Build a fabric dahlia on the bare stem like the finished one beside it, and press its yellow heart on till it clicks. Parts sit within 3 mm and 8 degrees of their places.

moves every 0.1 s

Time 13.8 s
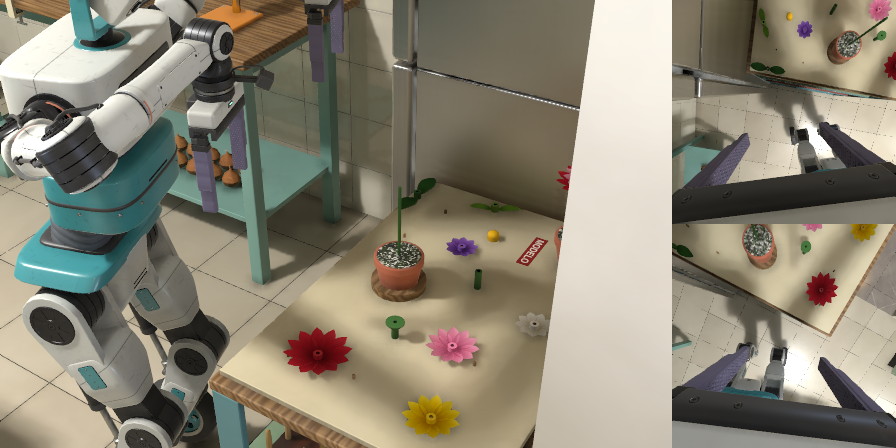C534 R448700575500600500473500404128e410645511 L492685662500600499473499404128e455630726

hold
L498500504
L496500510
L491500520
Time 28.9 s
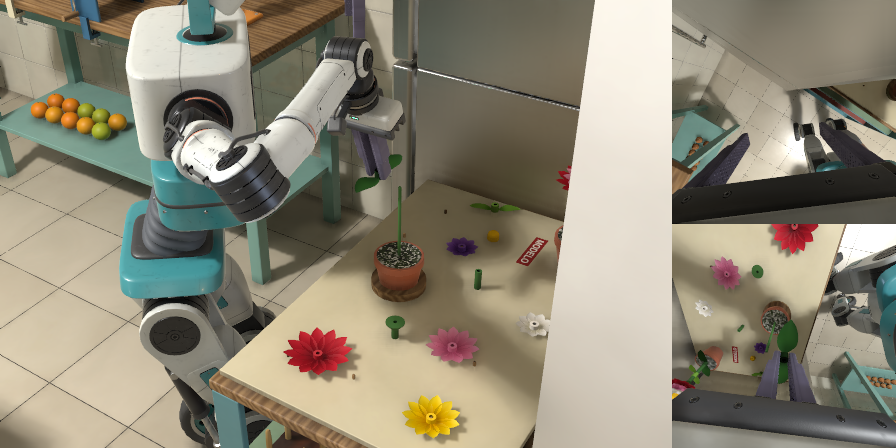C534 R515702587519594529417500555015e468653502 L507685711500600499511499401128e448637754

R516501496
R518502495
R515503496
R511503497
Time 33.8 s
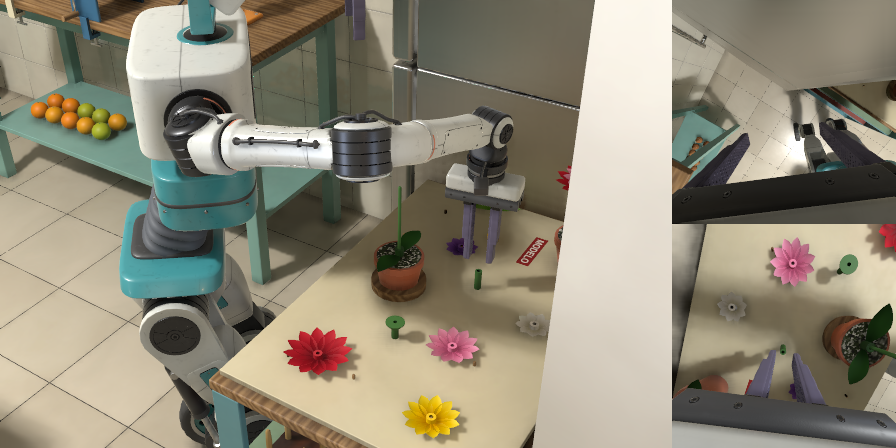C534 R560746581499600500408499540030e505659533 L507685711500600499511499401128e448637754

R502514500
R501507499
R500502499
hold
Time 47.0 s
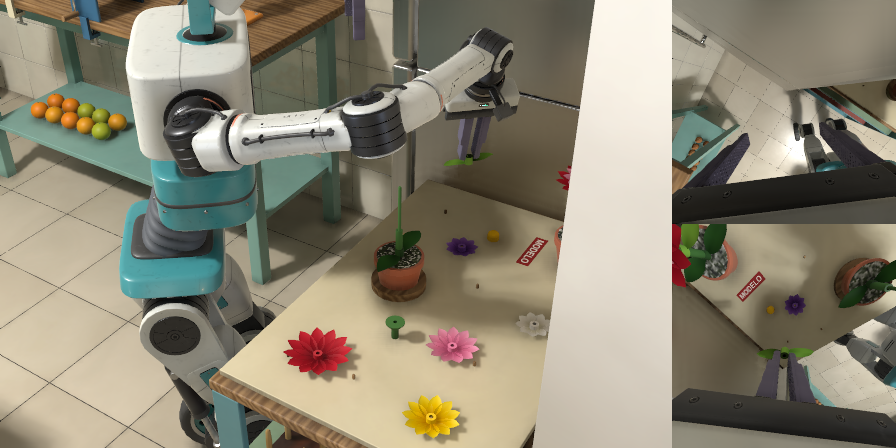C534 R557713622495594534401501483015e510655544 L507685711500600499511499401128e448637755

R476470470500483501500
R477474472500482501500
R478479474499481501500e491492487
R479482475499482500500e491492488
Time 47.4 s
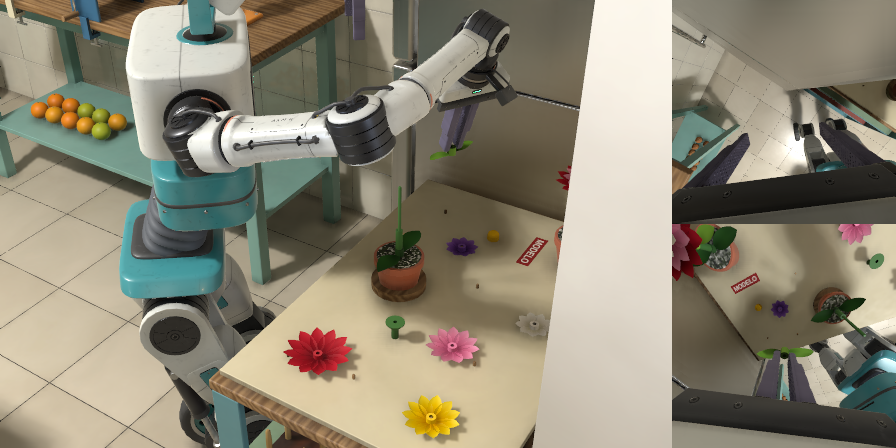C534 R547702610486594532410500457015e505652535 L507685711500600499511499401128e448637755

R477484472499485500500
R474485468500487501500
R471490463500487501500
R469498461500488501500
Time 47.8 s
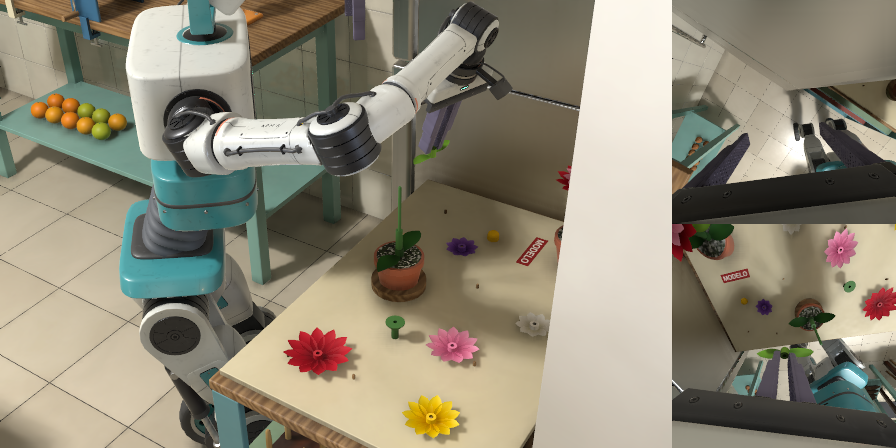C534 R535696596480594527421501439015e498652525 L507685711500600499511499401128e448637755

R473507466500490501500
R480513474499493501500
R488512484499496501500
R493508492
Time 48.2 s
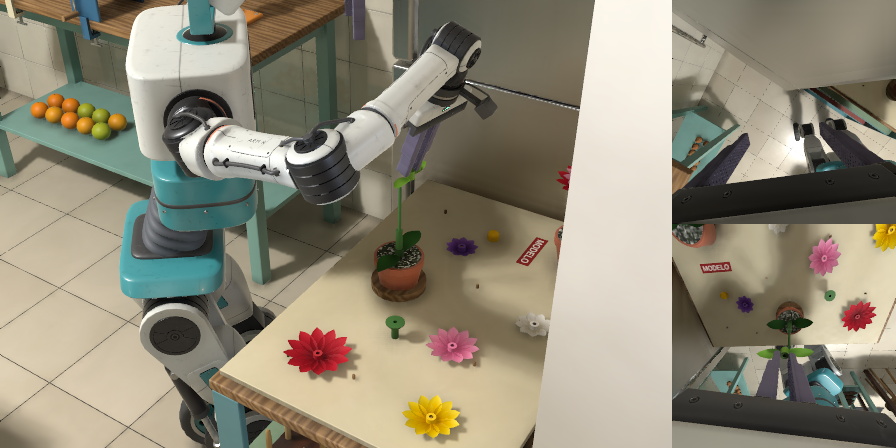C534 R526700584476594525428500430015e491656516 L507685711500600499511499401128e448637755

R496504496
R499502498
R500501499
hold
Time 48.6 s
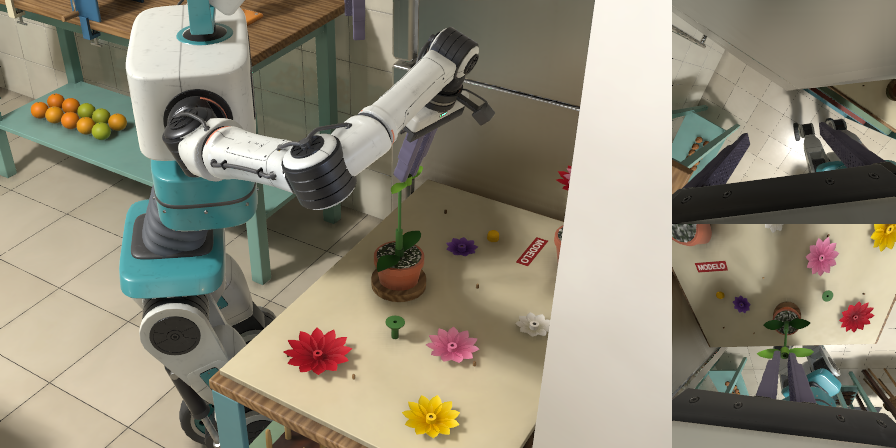C534 R525701583476594525428500430015e490657515 L507685711500600499511499401128e448637755

hold
R497500503
R495501505
R494501506500501500500
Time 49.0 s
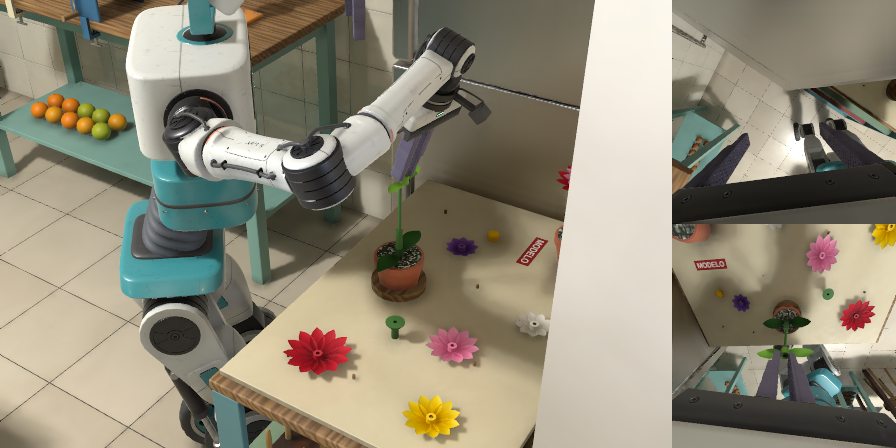C534 R523701584476594524428500431015e490657515 L507685711500600499511499401128e448637754

R495502505
R497503503
R498505502e498498499
R499507501
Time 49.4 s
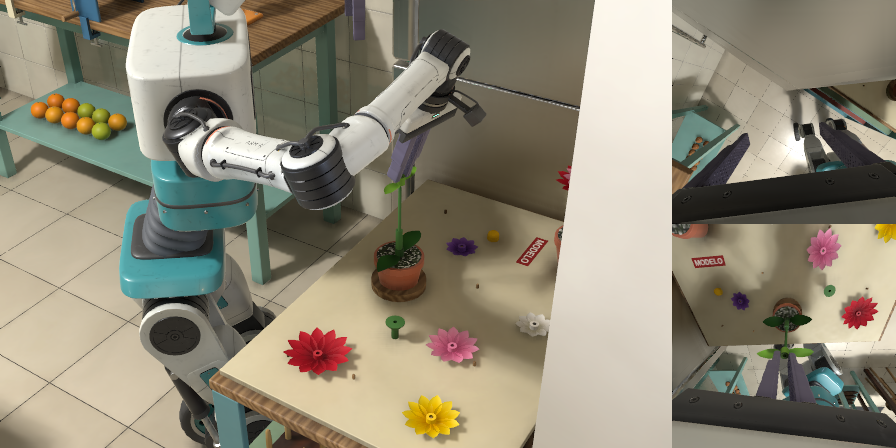C534 R522703586476594525428500431015e490657514 L507685711500600499511499401128e448637754

R500509500
R500515500
R500522500
R500533500
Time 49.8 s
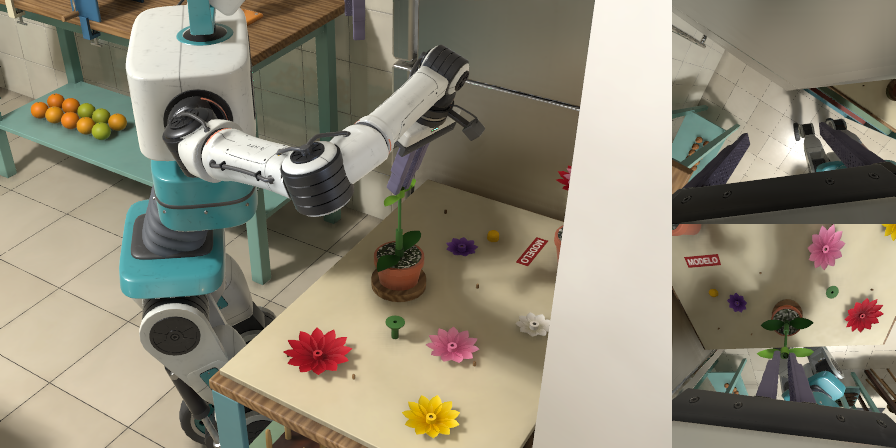C534 R522711586476594525428500431015e490659514 L507685711500600499511499401128e448637754

R500540500
R500538500
R500530500
R500519500
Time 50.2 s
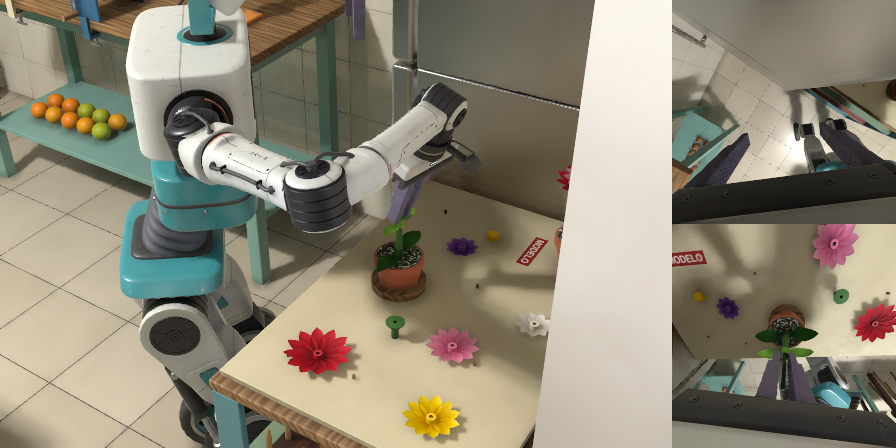C534 R522726586476594525428499431015e489665512 L507685711500600499511499401128e448637754

R500510500
hold
hold
hold
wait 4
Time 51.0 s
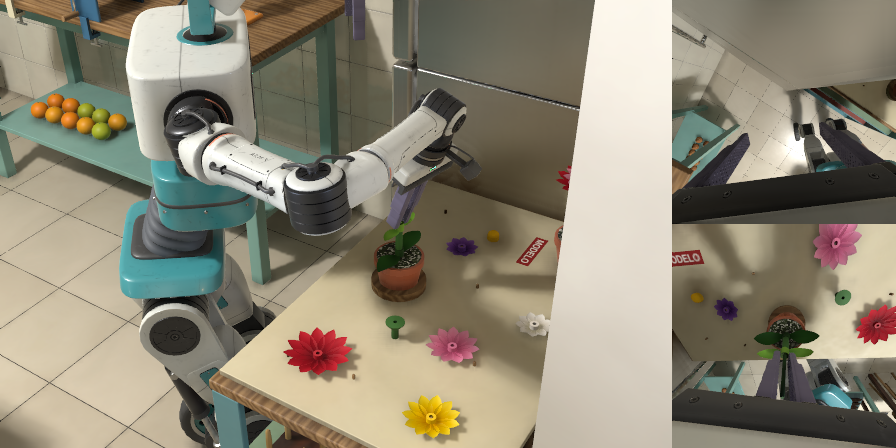C534 R522727586476594525428500431015e489666512 L507685711500600499511499401128e448637754

R500500500500500500533
hold
hold
hold
hold
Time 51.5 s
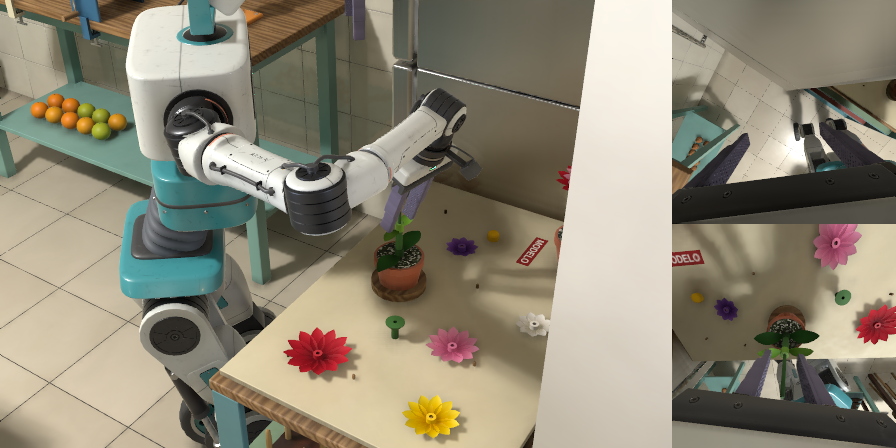C534 R522727586476594525428500431048e489666512 L507685711500600499511499401128e448637754

hold
R500496500e499494500
R500488500
R500476500
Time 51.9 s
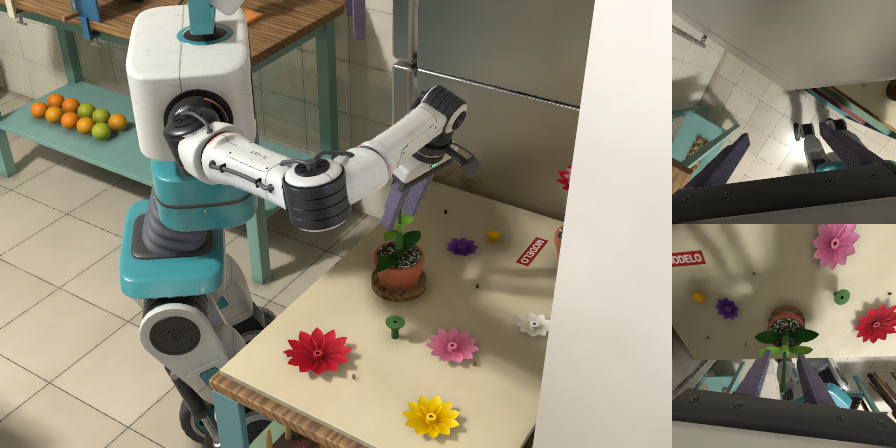C534 R522725586476594525428500431048e489664512 L507685711500600499511499401128e448637754

R500463500
R500456497
R499454491499499499500
R498465478497497497500
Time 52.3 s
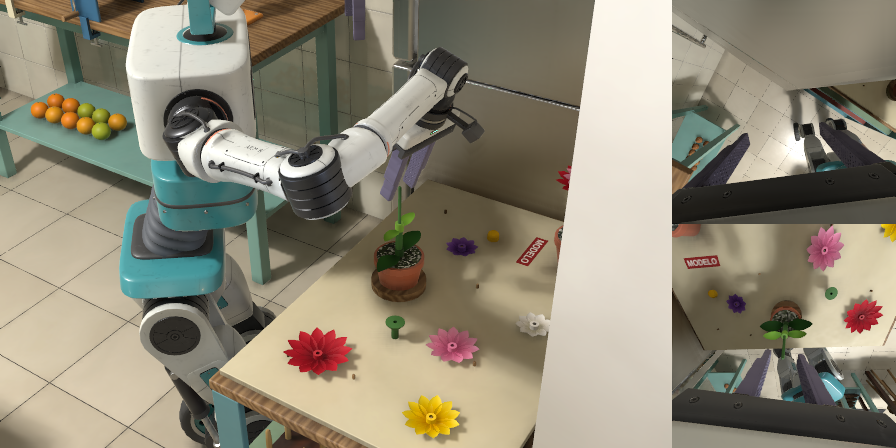C534 R522707584477594524428500431048e489659513 L507685711500600499511499401128e448637754

R496484462495496495500
R496506453494495494500e475505480
R496523455494494494500
R497535462494494494500
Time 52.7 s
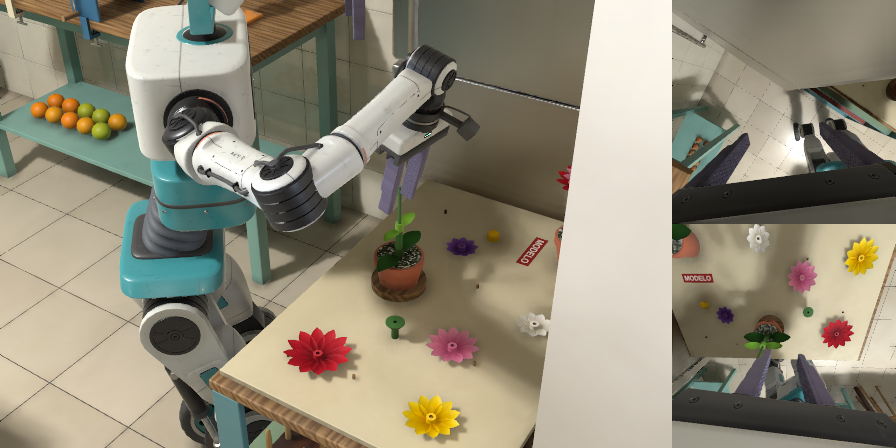C534 R520707566484598515433501426048e479661505 L507685711500600499511499401128e448637755

R498543469494494494500
R499546474494494493500
R499547477494494492500
R499547480494494493500
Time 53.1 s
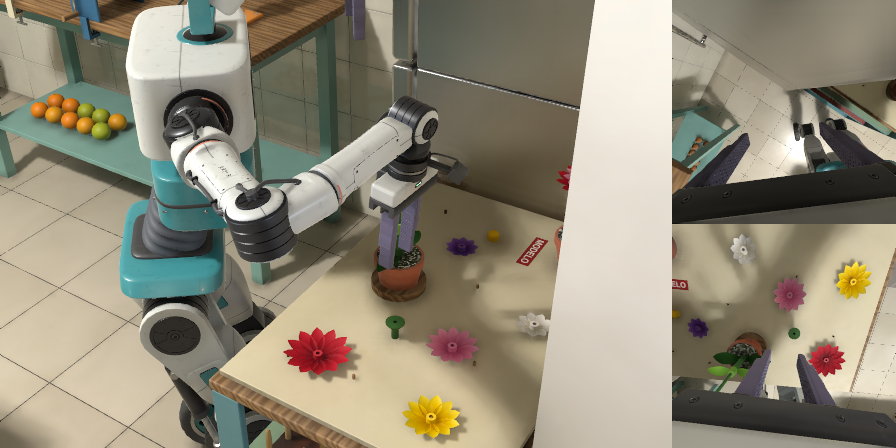C534 R519727554493600506440500420048e469669499 L507685711500600499511499401128e448637755

R500547482495495494500
R500541486497497496500
R500530493499498497500
R500520498
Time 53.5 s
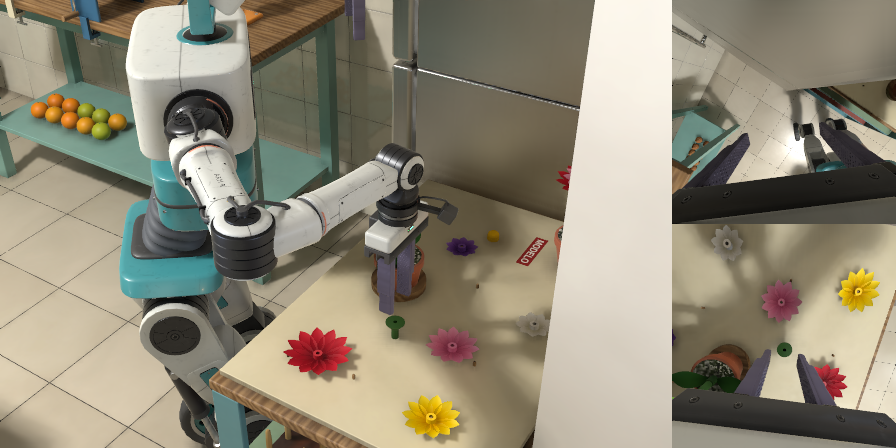C534 R519744548499600500445500417048e464673497 L507685711500600499511499401128e448637755

R500511499
R500506499
hold
hold
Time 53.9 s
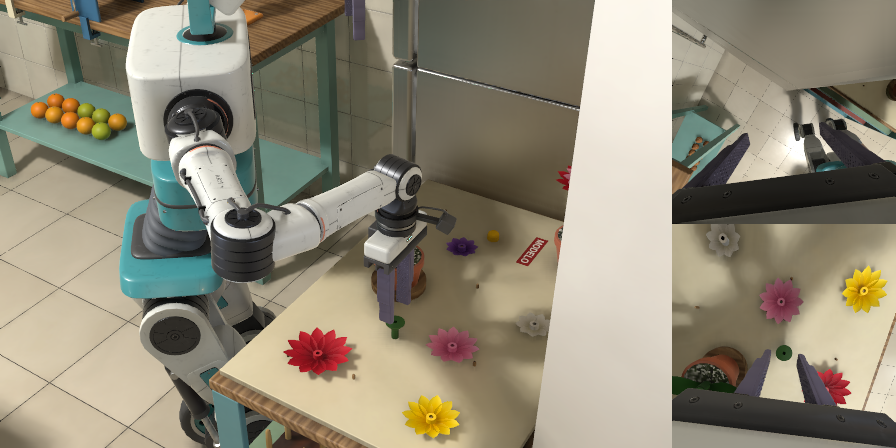C534 R519748548500600500445500417048e464674497 L507685711500600499511499401128e448637755

hold
R500505501
R500512500
R500516500
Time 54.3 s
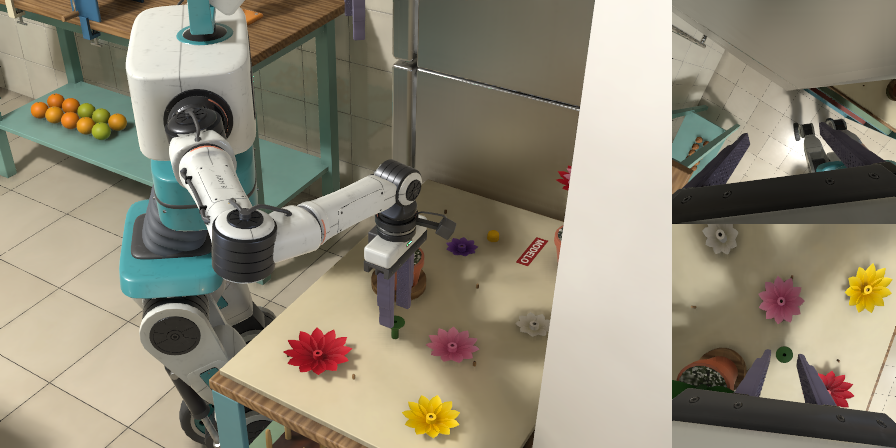C534 R519751548500600500445500417048e464674497 L507685711500600499511499401128e448637755

R500517500
R500514500
R500509500
R500504500
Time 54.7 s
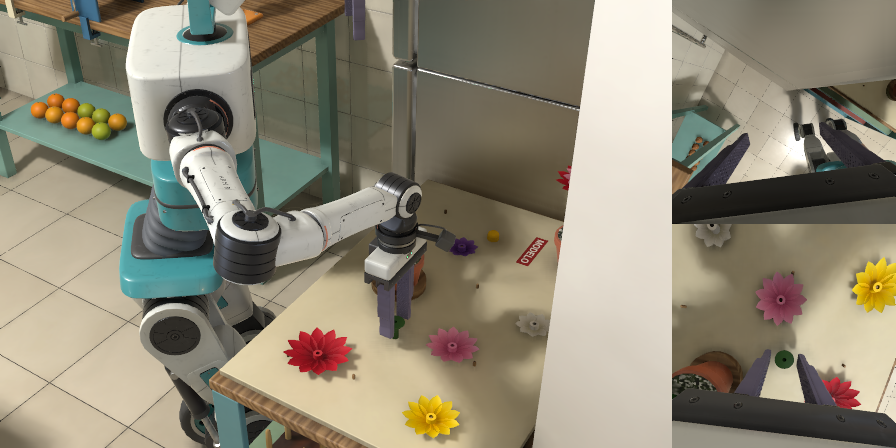C534 R519756548500600500445500417048e465675497 L507685711500600499511499401128e448637754

hold
hold
hold
R500500500500500500481
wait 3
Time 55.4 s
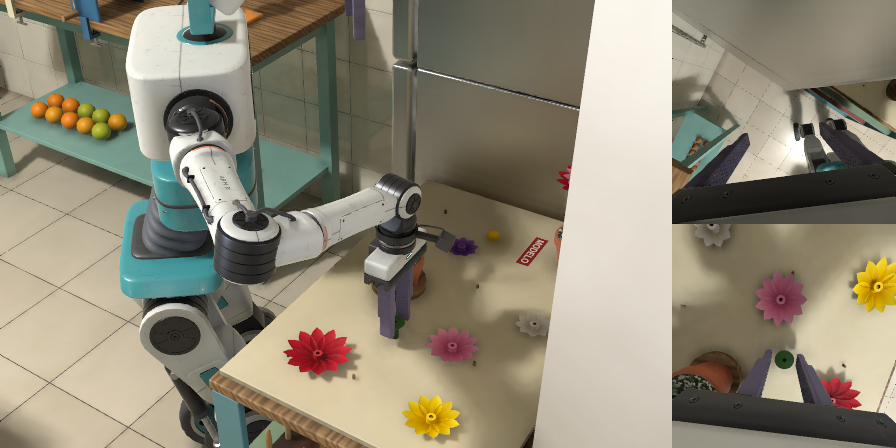C534 R519756548500600500445500417033e465675497 L507685711500600499511499401128e448637754

hold
hold
R500496500
R500488500
R500476502
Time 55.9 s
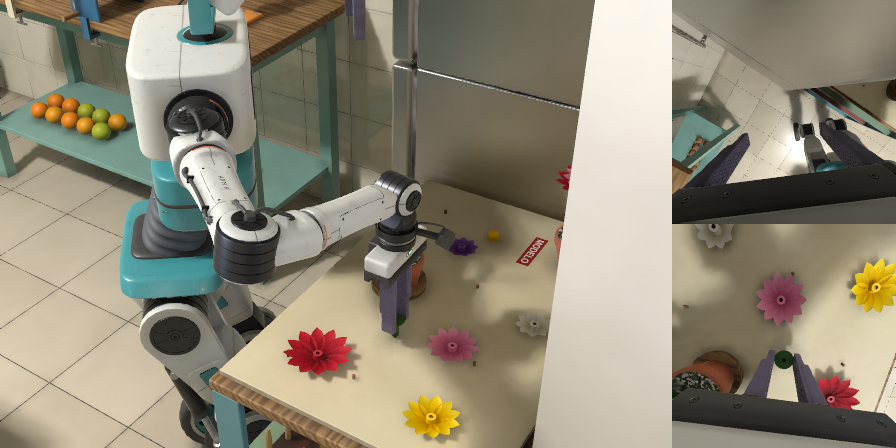C534 R519754548500600500445500417033e465675497 L507685711500600499511499401128e448637754

R500463506e502490501 Le500500500
R501454511
R502451515
R502452518
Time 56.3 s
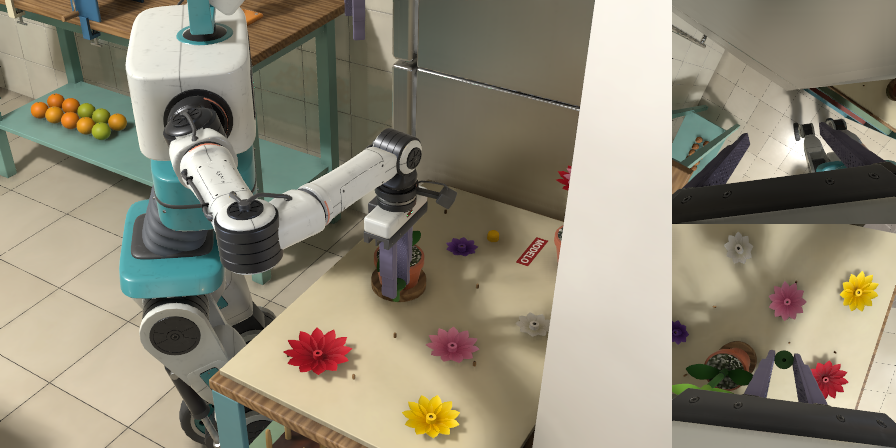C534 R520736552500600500445500417033e467671498 L507685711500600499511499401128e448637754

R502452520
R502452522
R503452523e521477514
R503453524
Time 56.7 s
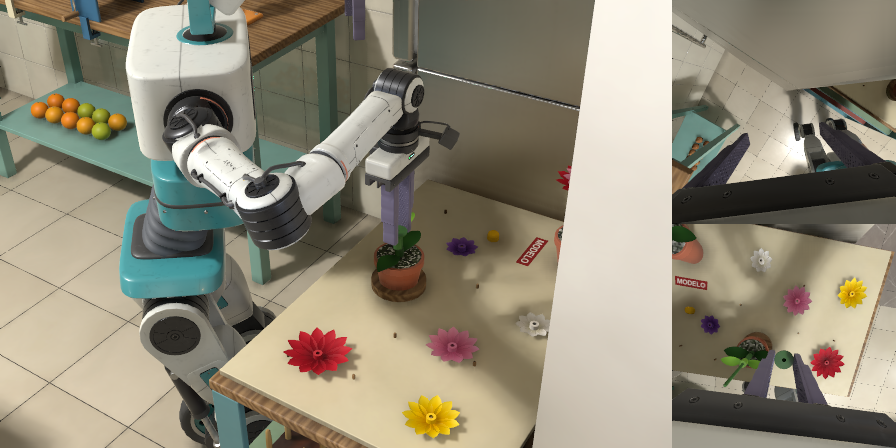C534 R521714562500600500445500416033e476663503 L507685711500600499511499401128e448637754

R503455526
R503464528
R503478529
R502491524
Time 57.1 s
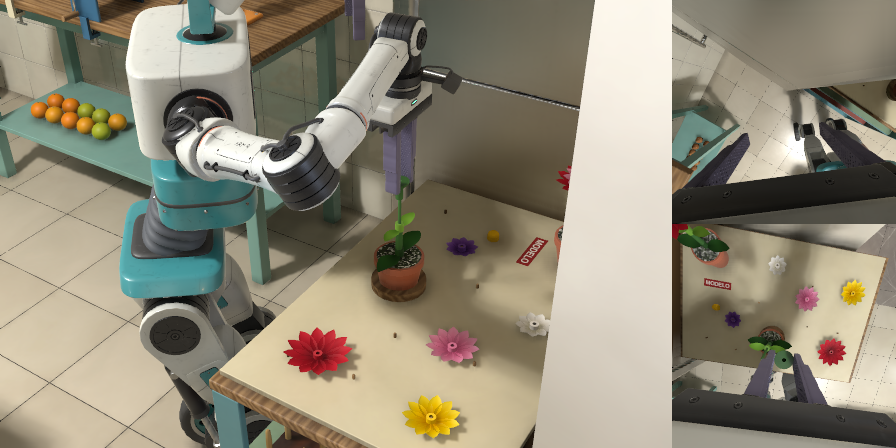C534 R522699574500600500445500417033e485653512 L507685711500600499511499401128e448637755

R502498516
R501501509
R501501505
hold
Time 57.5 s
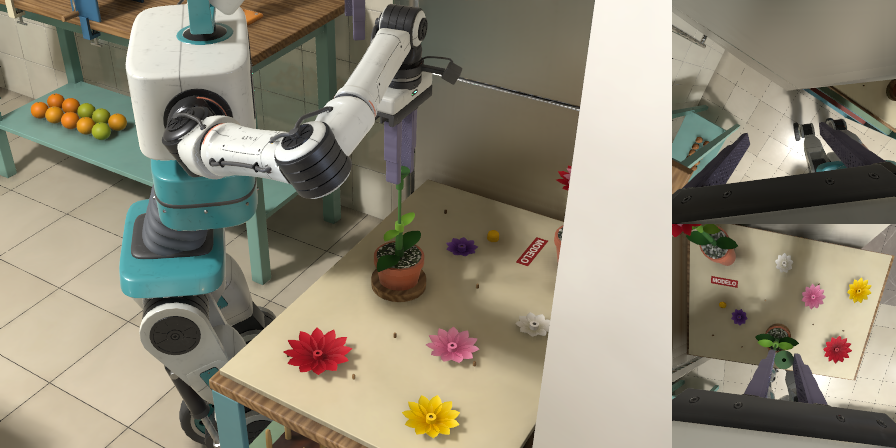C534 R522698579500600500445500416033e488652515 L507685711500600499511499401128e448637755

hold
R500500500
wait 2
R500501506
R501501511e505494508
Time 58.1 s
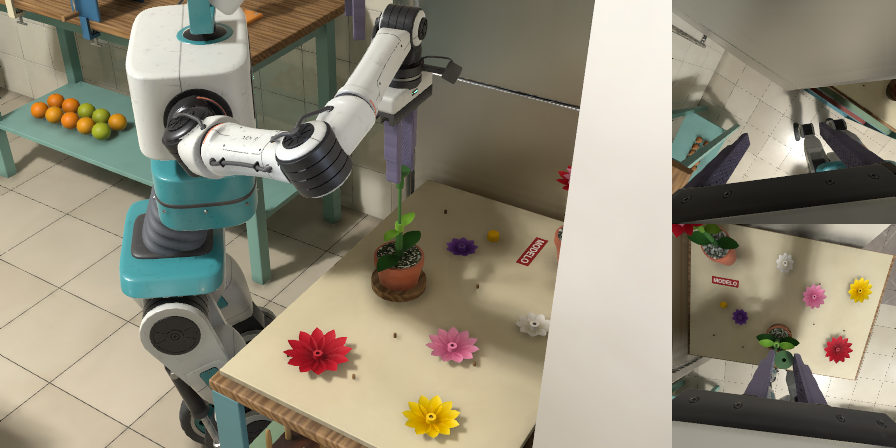C534 R523699580500600500445500417033e489652516 L507685711500600499511499401128e448637755

R501502513
R501503511
R501504507
R500505503
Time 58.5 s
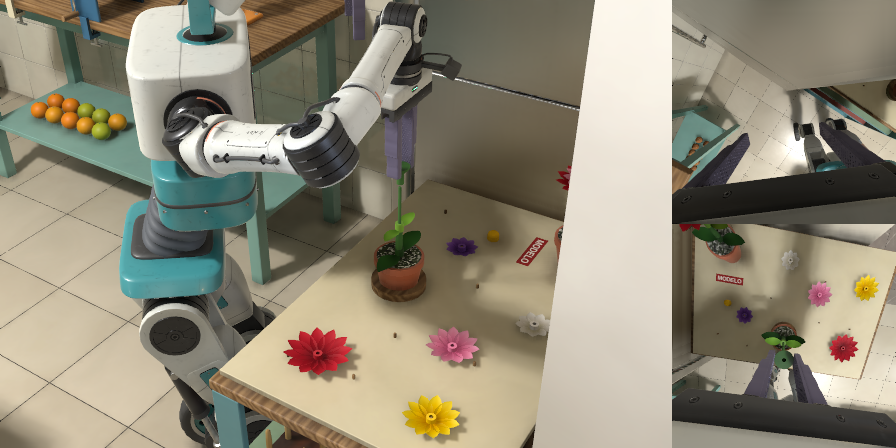C534 R523700584500600500445500417033e491650518 L507685711500600499511499401128e448637754

R500507501
R500509500
R500513500
R500518500
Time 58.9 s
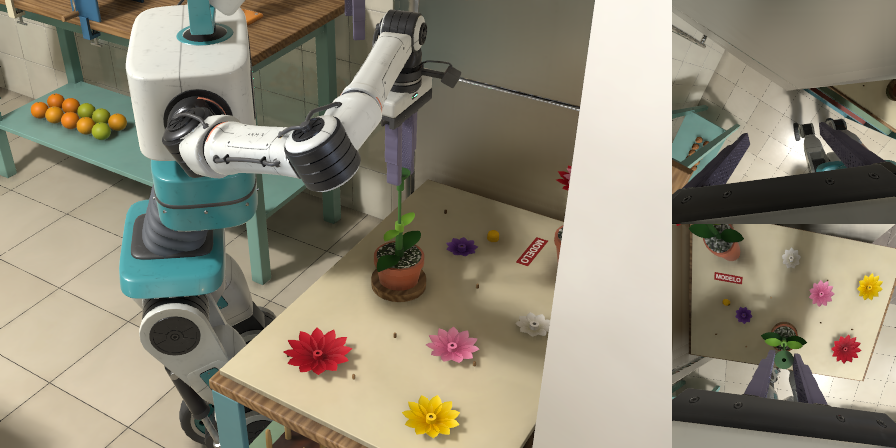C534 R523704585500600500445500417033e492652518 L507685711500600499511499401128e448637754

R500527500
R500533500
R500531500
R500525500e500506498
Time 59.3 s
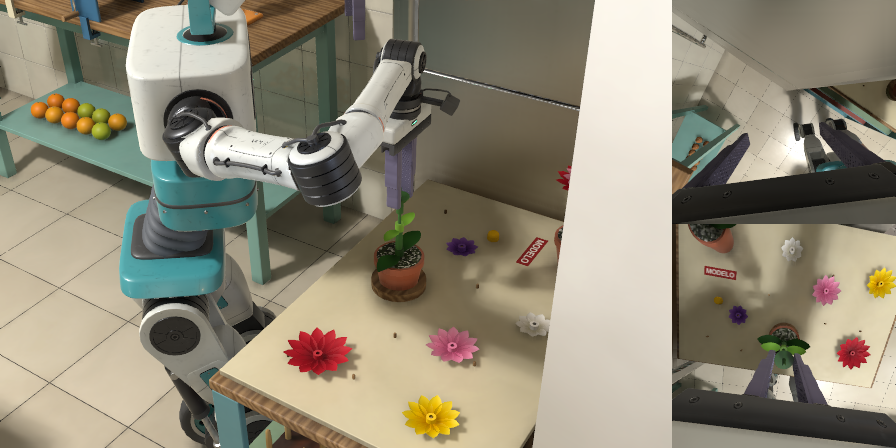C534 R523717585500600500445500417033e492657517 L507685711500600499511499401128e448637754

R500515500
R500507500
R500503500
hold
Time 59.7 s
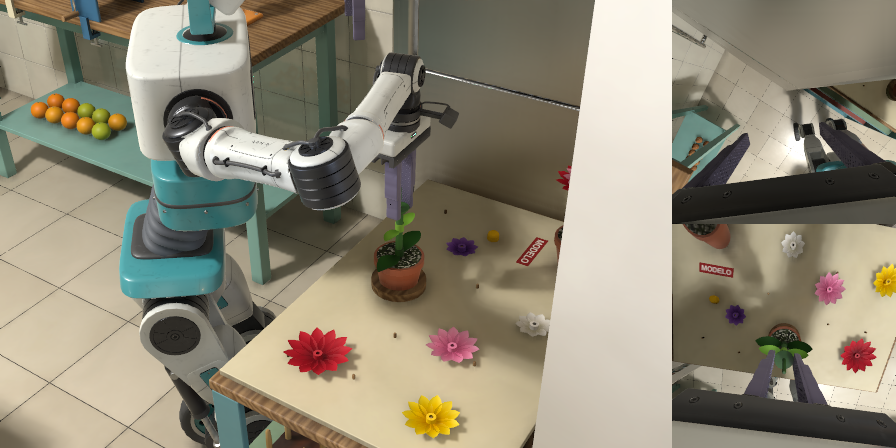C534 R523721585500600500445500417033e492658516 L507685711500600499511499401128e448637755

hold
R500500500500500500511
hold
hold
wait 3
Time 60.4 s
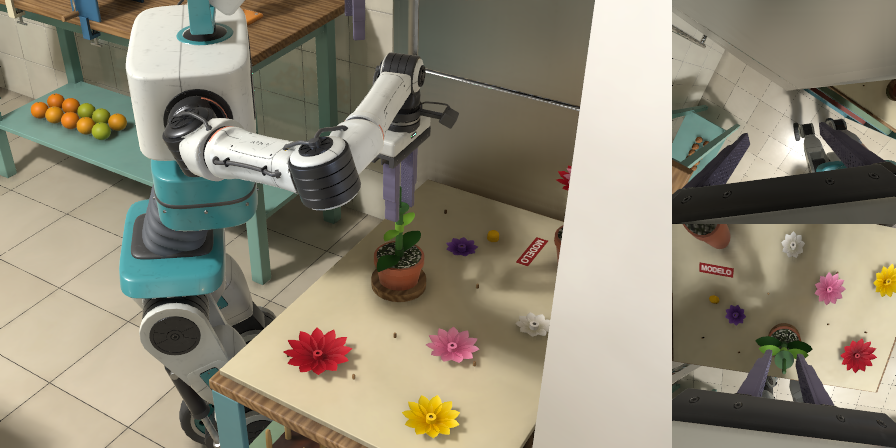C534 R523721585500600500445500417044e492658516 L507685711500600499511499401128e448637755

R500496500
R500488500
R500475500
R500461500
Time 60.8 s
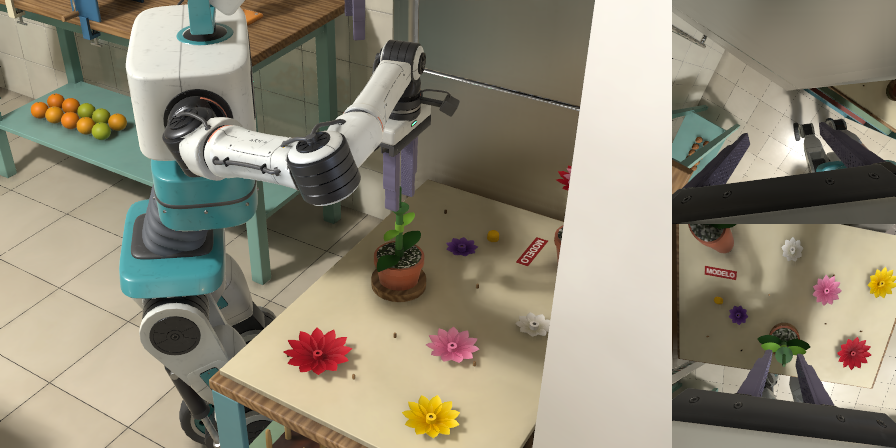C534 R523713584500600500445500417044e492656516 L507685711500600499511499401128e448637755

R495458494
R485466481500500502500
R476484470502500503500
R471506464502500504500
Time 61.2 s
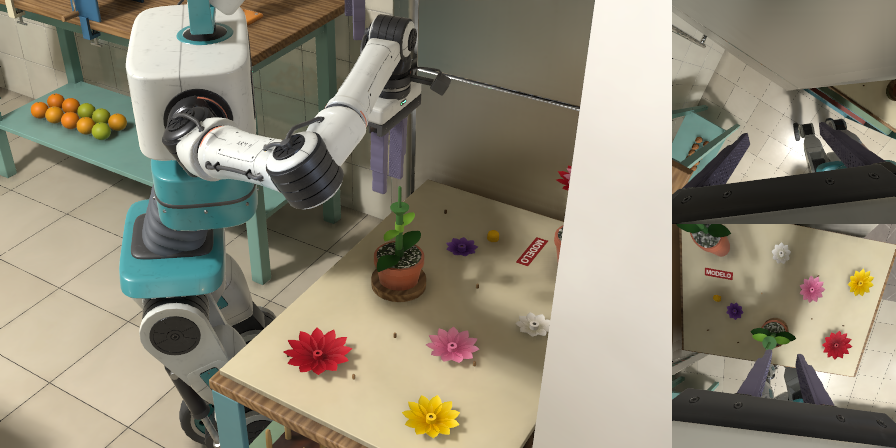C534 R516702575498600502445501417044e485654512 L507685711500600499511499401128e448637755

R470521463502500504500
R471528464502500504500
R472530465501500503500
R473531466501500503500
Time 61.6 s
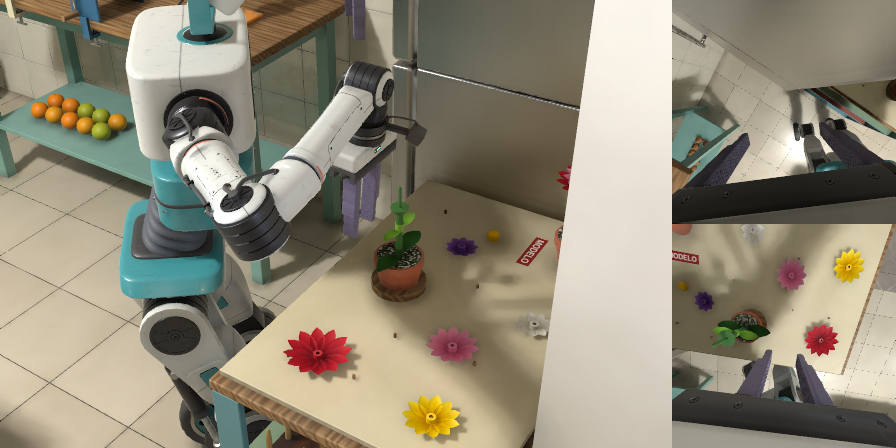C534 R503714560493600505445501417044e468666499 L507685711500600499511499401128e448637755

R473532467501500503500
R474534467501500503500
R475535468501500503500
R476537470501500503500e451522497
